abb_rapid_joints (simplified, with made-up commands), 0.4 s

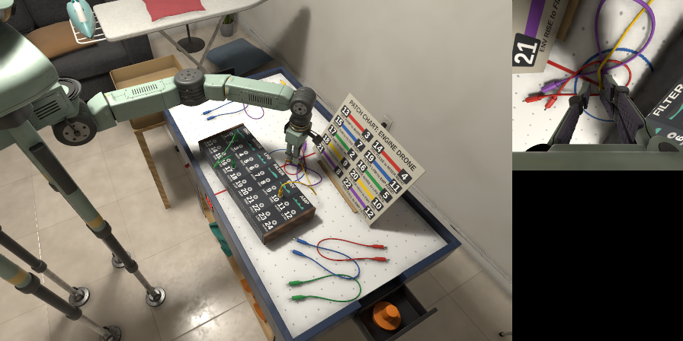R joints 17 89 85 53 93 93 15, 720 -462 794, 0 0 -100, -100 -9 0, 23. Torso joints 603. Base. Camera 54 -855 1660, 47 41 -78, 66 -75 0
MoveAbsJ [16.7,89.5,85.4,52.7,93.2,93.4,15.2], v10, fine, tool0;
g_MoveTo 23.4;
Set_torso [603.2];
Set_base [0.0,0.0,0.0];

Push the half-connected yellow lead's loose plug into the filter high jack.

MoveAbsJ [16.9,91.8,84.4,52.4,92.1,95.4,15.3], v80, fine, tool0;
g_MoveTo 24.9;
Set_base [0.0,-0.1,0.0];
